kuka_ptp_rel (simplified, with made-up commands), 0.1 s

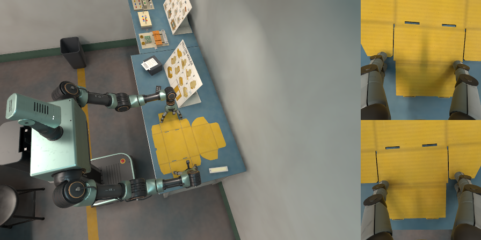R joints 42 4 48 26 -92 -3, 617 -189 818, -2 39 -92, 100 1 -2, 126, tips 0 -75 146, 12 74 147, -12 77 145. L joints 41 5 49 27 -92 -2, 615 194 818, -2 -39 -92, -100 0 2, 126, tips 0 75 145, 12 -74 147, -12 -77 145. Torso joints 734. Base. Camera 411 -396 2167, 18 38 -91, 96 -26 8

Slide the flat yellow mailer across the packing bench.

R: PTP_REL {A1 -1.15, A2 -0.14, A3 2.33, A4 -0.02, A5 -0.96, A6 0.64}
L: PTP_REL {A1 -0.98, A2 -0.09, A3 1.95, A4 0.01, A5 -0.78, A6 0.53}
